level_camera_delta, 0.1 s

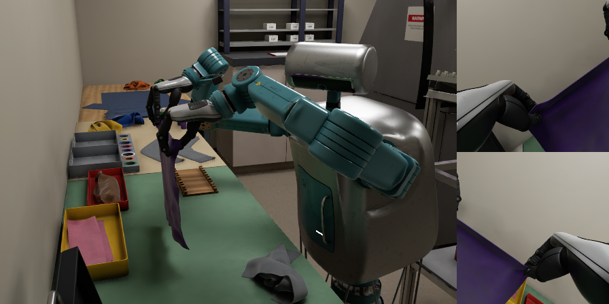R -188 283 1154, -29 91 -30, -89 -37 -26, 0, tips 14 39 125, 21 48 125, 4 49 127. L -126 294 935, -40 91 7, 89 37 25, 0, tips 16 -41 124, 21 -55 125, 4 -52 124. Base. Camera 589, 0 31 95, 100 0 0

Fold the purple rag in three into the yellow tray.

R477493504500500500501t503523490i499487494m500491495 L478495502500500500501t501482492i499513495m500504498 B500500500
